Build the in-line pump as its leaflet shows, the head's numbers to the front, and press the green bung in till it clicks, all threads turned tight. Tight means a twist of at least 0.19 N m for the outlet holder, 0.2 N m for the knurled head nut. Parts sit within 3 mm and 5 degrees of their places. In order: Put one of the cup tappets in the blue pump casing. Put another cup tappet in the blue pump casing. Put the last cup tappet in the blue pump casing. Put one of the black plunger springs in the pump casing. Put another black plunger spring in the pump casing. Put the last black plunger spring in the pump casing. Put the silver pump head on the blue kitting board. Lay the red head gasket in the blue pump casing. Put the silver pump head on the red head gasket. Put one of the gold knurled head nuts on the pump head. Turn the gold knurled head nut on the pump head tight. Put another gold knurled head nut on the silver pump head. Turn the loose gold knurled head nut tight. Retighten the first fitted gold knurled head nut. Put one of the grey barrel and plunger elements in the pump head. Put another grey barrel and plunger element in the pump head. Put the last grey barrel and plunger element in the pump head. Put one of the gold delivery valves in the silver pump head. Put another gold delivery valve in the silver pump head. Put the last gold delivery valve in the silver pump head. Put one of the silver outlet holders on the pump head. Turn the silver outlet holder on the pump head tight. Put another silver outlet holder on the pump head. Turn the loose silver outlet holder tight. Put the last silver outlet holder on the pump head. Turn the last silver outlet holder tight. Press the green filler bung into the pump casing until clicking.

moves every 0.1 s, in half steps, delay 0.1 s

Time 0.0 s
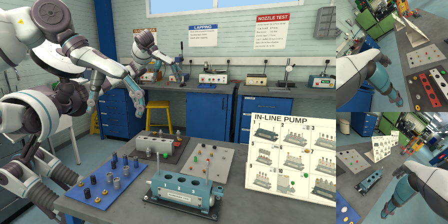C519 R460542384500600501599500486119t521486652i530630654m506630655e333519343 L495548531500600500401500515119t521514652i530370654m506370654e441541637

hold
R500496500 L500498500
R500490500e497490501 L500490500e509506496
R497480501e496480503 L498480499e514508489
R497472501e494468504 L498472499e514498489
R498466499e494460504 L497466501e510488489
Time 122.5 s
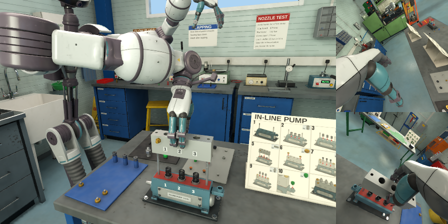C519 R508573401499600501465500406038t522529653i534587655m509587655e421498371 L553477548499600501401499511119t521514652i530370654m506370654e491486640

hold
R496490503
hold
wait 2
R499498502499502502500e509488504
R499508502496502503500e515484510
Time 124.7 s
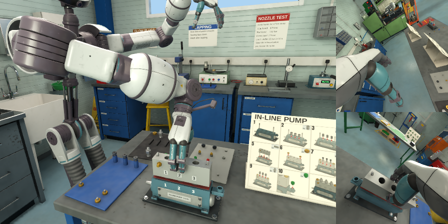C519 R507596401497600499463498407038t521529653i534587655m509587655e426500376 L553477548499600501401499511119t521514652i530370654m506370654e491486640

R497492501
hold
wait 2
R499504502t501513498i500493499m499493498
R499510502t499500500i500499500m500499500
R497504501t500499500i500501500m500501500
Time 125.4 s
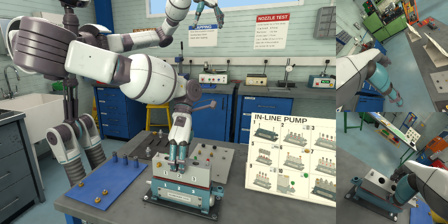C519 R507597401497600499463498407039t521528653i534587655m509587655e427501376 L553477548499600501401499511119t521514652i530370654m506370654e491486640

R497506501t500497500i500502500m500502500
Rt500498500i500503500m500503500
Rt500497500i500504500m500504500
Rt500494500i500507500m500507500
Rt500494500
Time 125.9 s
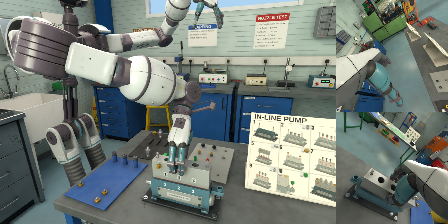C519 R507598401497600499463498407048t521524653i534592655m509592655e427502376 L553477548499600501401499511119t521514652i530370654m506370654e491486640

hold
hold
hold
hold
R504498497
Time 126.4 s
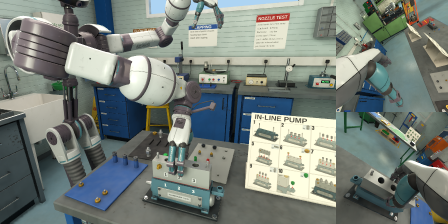C519 R507598401497600499463498407058t521519653i534597655m509597655e427502376 L553477548499600501401499511119t521514652i530370654m506370654e491486640

R504498497
hold
hold
hold
hold
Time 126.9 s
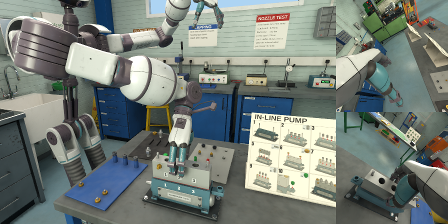C519 R507598401497600499463498407058t521519653i534597655m509597655e427502376 L553477548499600501401499511119t521514652i530370654m506370654e491486640

R500476500500498500500t500506500i500496500m500496500
R500454504500494500500i500494500m500494500e492470494
R498440517501482498500t500504499i500498499m500498499e488458492
R494444530500470500500t501511498i499495499m500495498e485460490
R490450542500464500500t500501500i500498500m500499500e485464490
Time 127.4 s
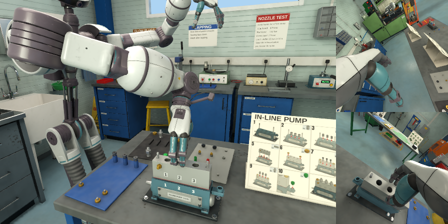C519 R507587404498600499476498403045t521527653i534592654m509592654e424494374 L553477548499600501401499511119t521514652i530370654m506370654e491486640

R489456548500462500500t500506500i500495500m500495500e486468493
R489464553500462500500t500496501i500501500m500500501e489472495
R489468557500464500500e492474498
R487476561502464501500e494480499
R489474562503462499500m500501500e496478500
